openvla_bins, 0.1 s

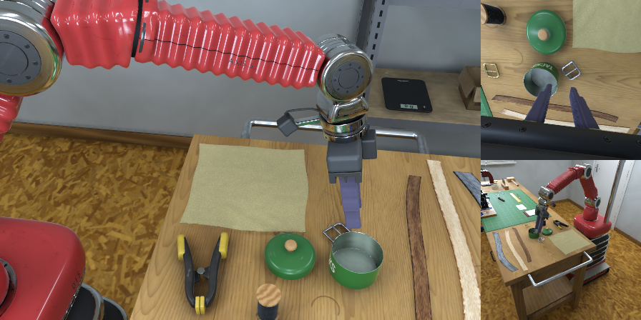R 194 88 780, 22 79 57, 22 -61 76, 39. Camera 682, -1 -74 -67

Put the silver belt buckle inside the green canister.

127 128 130 126 148 139 103
